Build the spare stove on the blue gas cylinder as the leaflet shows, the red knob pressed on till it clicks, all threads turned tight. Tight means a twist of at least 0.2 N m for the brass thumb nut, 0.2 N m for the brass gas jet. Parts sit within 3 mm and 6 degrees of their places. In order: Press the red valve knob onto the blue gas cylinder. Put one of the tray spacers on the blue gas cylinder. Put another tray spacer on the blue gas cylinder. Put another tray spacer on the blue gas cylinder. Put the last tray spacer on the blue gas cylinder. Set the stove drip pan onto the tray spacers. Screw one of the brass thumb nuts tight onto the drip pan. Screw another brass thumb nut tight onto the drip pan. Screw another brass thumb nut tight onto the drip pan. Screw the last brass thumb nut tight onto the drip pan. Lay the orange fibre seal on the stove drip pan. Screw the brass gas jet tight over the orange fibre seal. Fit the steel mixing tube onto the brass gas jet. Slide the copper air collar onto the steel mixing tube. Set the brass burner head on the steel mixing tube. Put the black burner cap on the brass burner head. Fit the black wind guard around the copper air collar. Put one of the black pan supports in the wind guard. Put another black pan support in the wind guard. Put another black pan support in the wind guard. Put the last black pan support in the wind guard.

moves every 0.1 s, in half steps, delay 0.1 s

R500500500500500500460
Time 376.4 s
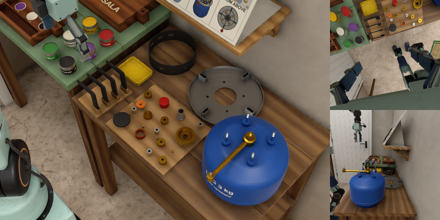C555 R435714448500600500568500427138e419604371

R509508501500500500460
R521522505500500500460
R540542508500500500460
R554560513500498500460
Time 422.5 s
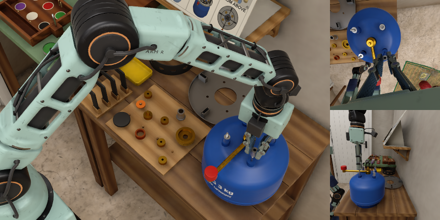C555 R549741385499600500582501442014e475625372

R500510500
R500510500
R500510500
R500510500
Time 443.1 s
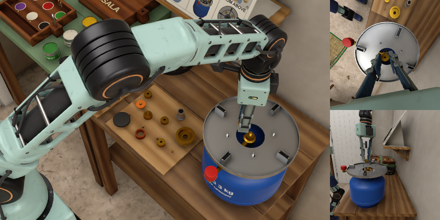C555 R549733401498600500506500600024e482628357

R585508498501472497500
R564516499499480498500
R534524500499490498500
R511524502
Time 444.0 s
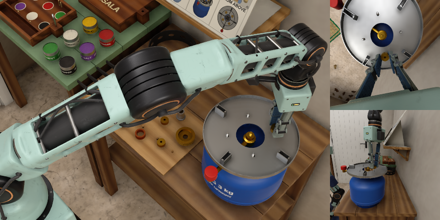C555 R563738400499600500491500600024e492640358

R498508501
R498512501
R499510498
R499510498
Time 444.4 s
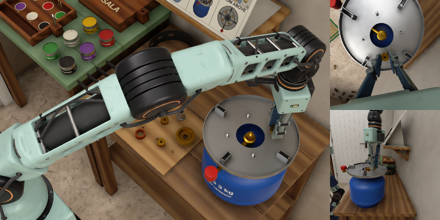C555 R563740400499600500491500600024e492640358

R500510500
R500512500
R500510500
hold
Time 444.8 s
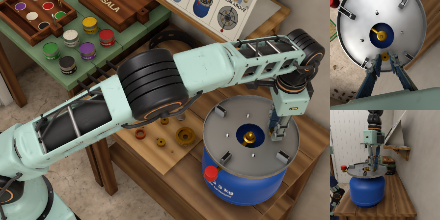C555 R563742400499600500491499600024e492641358

hold
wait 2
R500502500500548500500
R500502500500598500500
R500502500500618500500
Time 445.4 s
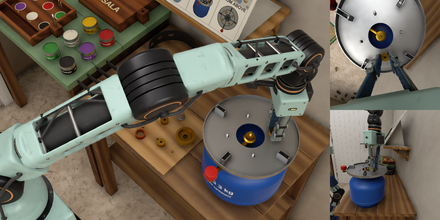C555 R563742400499600501505500600024e492641359

R500502500500618500500
R500502500500616500500
R500502500500618500500
R500502500498620501500
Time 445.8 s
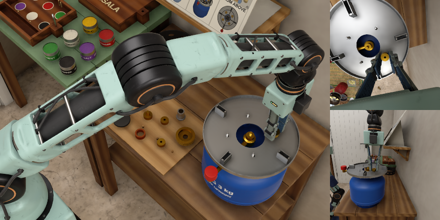C555 R563742400499600501580500560024e490639365

R500502500498618501500
R500502500500616500500
R500502500500618500500
R500502500498620501500
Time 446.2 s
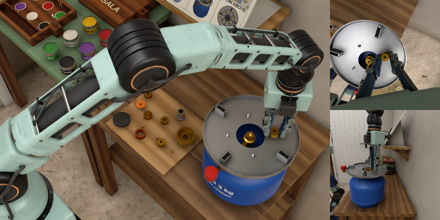C555 R563743400500600501597501475024e487638371

R500502500498618501500
R500502500500616500500
R500502500500616500500
R500502500500616500500
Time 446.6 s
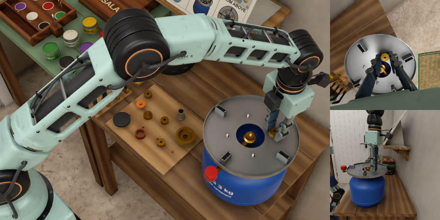C555 R563743400500600500540500408024e485638377

R500502500500618500500
R500502500500620500500
R500502500500618500500
R500502500500618500500
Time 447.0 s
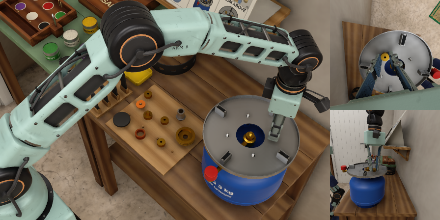C555 R563743400500600500455500411024e483639383

R500502500500618500500
R500502500500620500500
R500502500500618500500
R500502500500618500500
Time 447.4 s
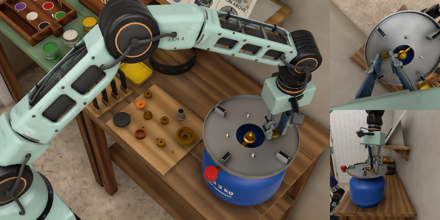C555 R563743400500600500402500480024e482641389

R500502500500618500500
R500502500498618501500
R500502500498612501510
R500502500500570500500
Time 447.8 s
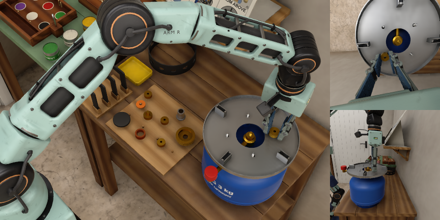C555 R563743400500600500422500563024e480643394

R502502499500522500500
R502500499
R500500500500492500500
R498500501500452500500
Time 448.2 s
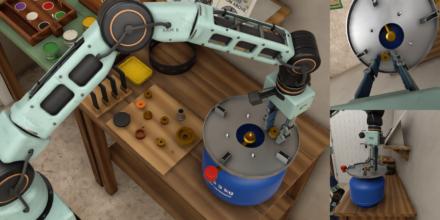C555 R564743400500600500446500584034e480645396

R500500500500408500500
R502500499500388500500
R500498500500388500500
R500498500500386500500
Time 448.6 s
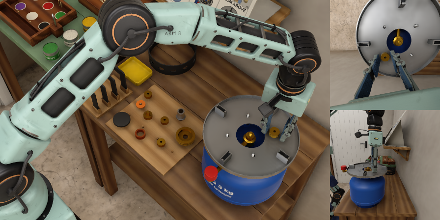C555 R564743400500600500409500542034e481643392

R500500500500388500500
R500500500500386500500
R500500500500388500500
R500500500500386500500
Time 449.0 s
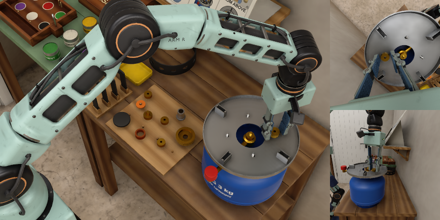C555 R563743400500600500409499459034e482640387

R500500500500388500500
R500500500501388502500
R500500500501386502500
R500500500500388500500
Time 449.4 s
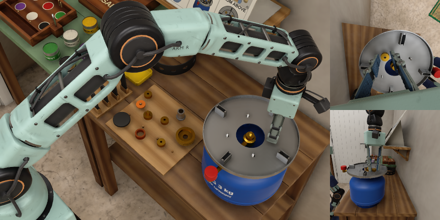C555 R563743400500600500473500404034e484639381

R500500500500390500500
R500500500500388500500
R500500500500388500500
R500500500500386500500
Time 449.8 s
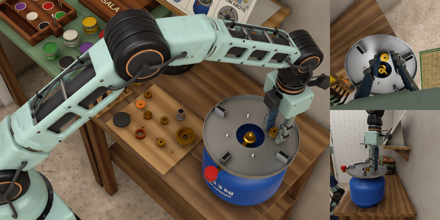C555 R563743400499600500554500416034e486638375

R500500500500388500500
R500500500500388500500
R500500500500388500500
R500500500500386500500
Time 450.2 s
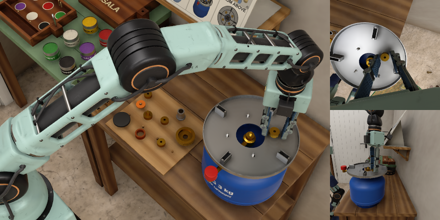C555 R563743400500600500599500486034e488638370

R500500500501386502500
R500500500501388502500
R500502500500386500500
R500500500500388500500
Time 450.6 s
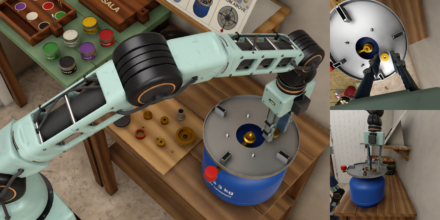C555 R563743400499600500575501566034e491640364

R500500500500394500466
R502500499500434500500
R499502498500476500500
R498500501
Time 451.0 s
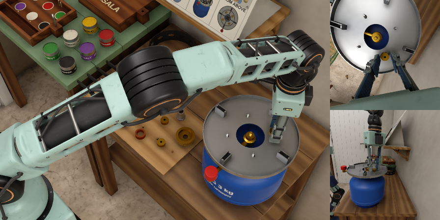C555 R564743400499600500513500599025e492641360

hold
hold
R498500501500508500500
R498500501500550500500
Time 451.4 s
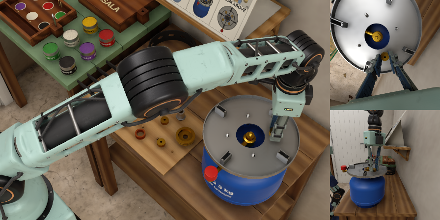C555 R564743400500600500513500599024e492641360

R498500501500594500500
R498500501500614500500
R498500501500620500500
R498500501500620500500
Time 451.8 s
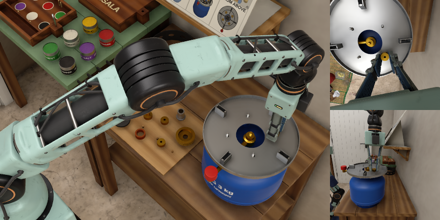C555 R563743400499600500565500576024e491640363

R499500503500618500500
R501500502500618500500
R501500502500616500500
R501500502500620500500
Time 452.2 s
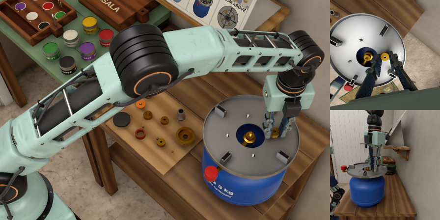C555 R563743400499600500600501497024e489639369

R501500502500618500500
R501500502500618500500
R503500501500614500500
R503500501500616500500
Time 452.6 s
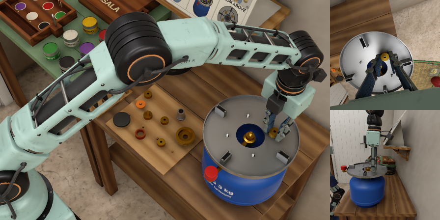C555 R563743400499600500560501420024e486638375

R503500501499616498500
R503500501499618498500
R504500499500618500500
R504500499500616500500
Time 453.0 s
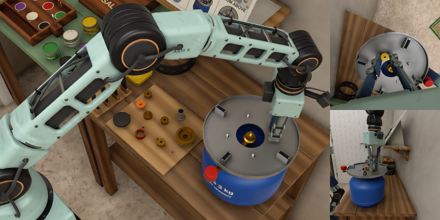C555 R563743400499600500475500403024e484639381

R502500499497616499500
R502500499497618499500
R501500497500620500500
R501500497500616500500
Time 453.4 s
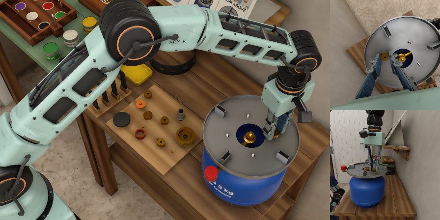C555 R563743400499600500409500458024e482640387

R501500497498620501500
R501500497498616501500
R499500498498608501500
R499500498498570501500
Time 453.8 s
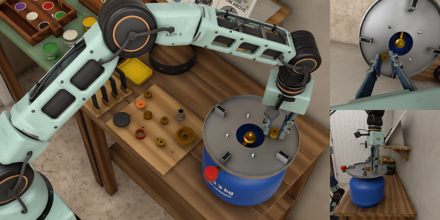C555 R564743400500600500410499544024e481643392

R499500498500524500500
R499500498500504500500
hold
R499500498498498501510
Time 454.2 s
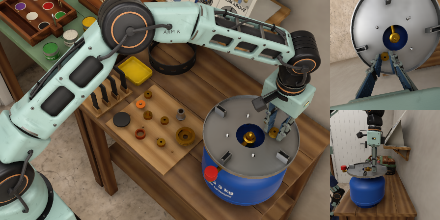C555 R564743400500600500428500570024e480644394

hold
R499500498500500500500
hold
R498500501500492500500
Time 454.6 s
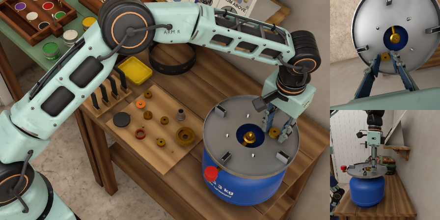C555 R564743400500600500428500570034e480644394

R498500501500450500500
R500500500500406500500
R502500499500386500500
R502500499500380500500
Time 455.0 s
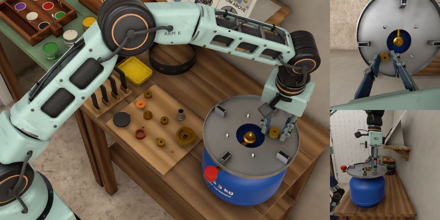C555 R563743400500600500408500540034e481642392

R500500500500382500500
R498500501500382500500
R500500500500380500500
R500498500500384500500
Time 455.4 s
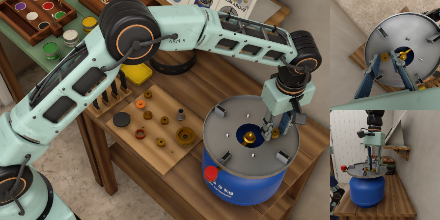C555 R563743400499600500412499453034e482640386

R500498500500384500500
R500500500500382500500
R500502500500382500500
R500500500500382500500
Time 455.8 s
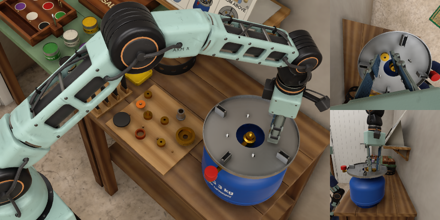C555 R563743400500600500481500402034e484638380

R500500500500382500500
R500500500500382500500
R500500500501384502500
R500500500500382500500
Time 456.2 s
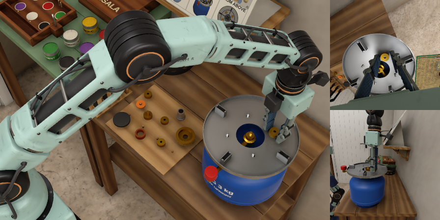C555 R563743400500600500564500424034e486638374

R502500499500384500500
R500500500500384500500
R500500500500382500500
R500500500500384500500
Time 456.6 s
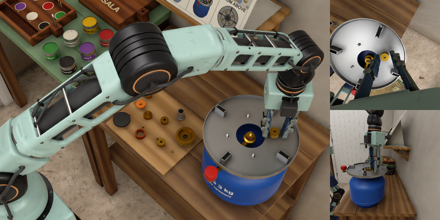C555 R563743400499600500600501503034e489638368

R500500500500384500500
R500502500500384500500
R500500500500384500500
R500500500500390500466
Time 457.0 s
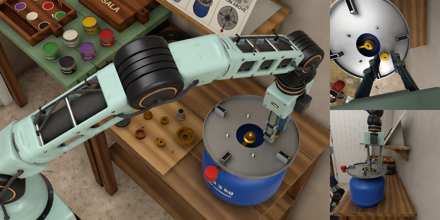C555 R563743400499600500562500579034e491640362

R500500500500430500500
R500500500500476500500
hold
hold
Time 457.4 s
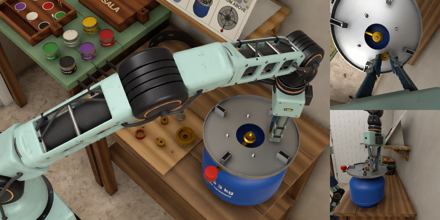C555 R563743400499600500513500599024e492641359

hold
R500500500500510500500
R499500498500550500500
R499500498500594500500
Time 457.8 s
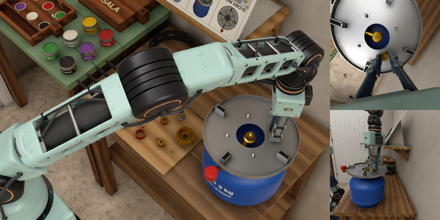C555 R563743400499600500515500599024e492641359

R500500500500614500500
R500500500500618500500
R500500500500616500500
R500500500500616500500
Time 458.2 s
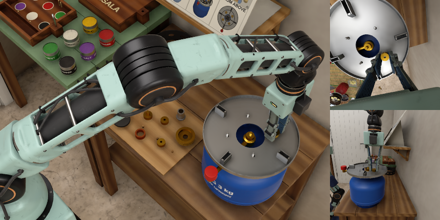C555 R563743400499600500581500558024e490639364

R500500500500616500500
R500500500500620500500
R501500502498616501500
R501500502498616501500
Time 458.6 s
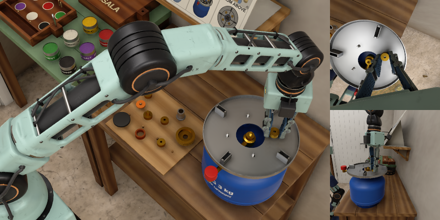C555 R563743400500600501593501464024e487638372

R500500500500618500500
R502500499500618500500
R502500499500616500500
R502500499500618500500
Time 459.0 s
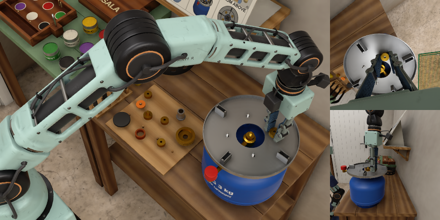C555 R563743400499600500541501409024e486638376

R502500499499616498500
R502500499499616498500
R502500499500620500500
R502500499500616500500
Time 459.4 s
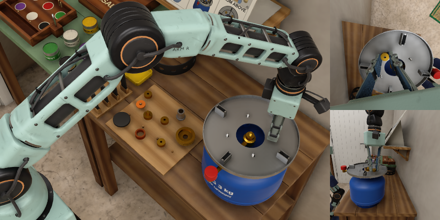C555 R563743400500600500454500411024e484639382

R502500499498618501500
R501500497498616501500
R501500497498616501500
R501500497498618501500
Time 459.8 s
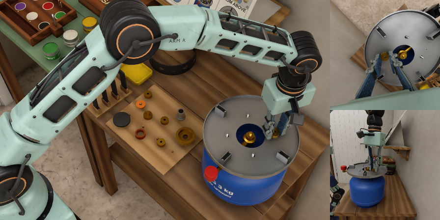C555 R563743400499600501402499479024e482641388

R499500498498618501500
R499500498498612501510
R499500498498570501500
R500500500500524500500
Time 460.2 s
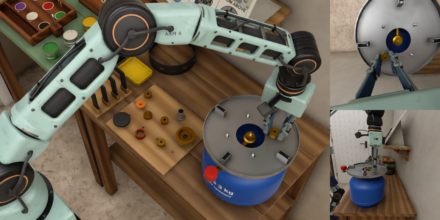C555 R564743400499600500421499562026e480643393

hold
R498500501500490500500
R498500501498448501500
R500500500500406500500e504494488
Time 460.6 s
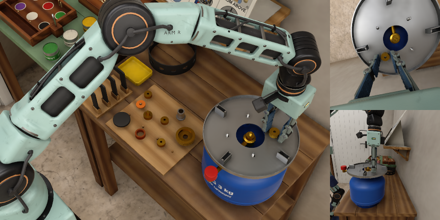C555 R563743400500600500426499568034e480644394

R502500499500386500500
R499502498500382500500
R500500500500380500500
R500500500500380500500
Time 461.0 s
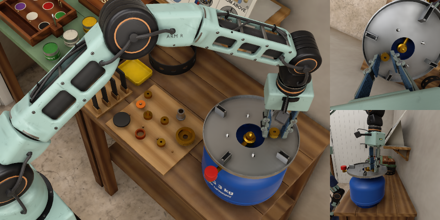C555 R563743400499600500400499497034e482642390

R500500500502384499500
R500500500502382499500
R500498500500382500500
R500500500500382500500
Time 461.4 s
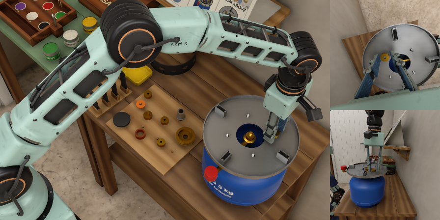C555 R563743400500600500450500413034e484639383

R500500500500384500500
R499500498500384500500
R500500500500382500500
R500500500500382500500
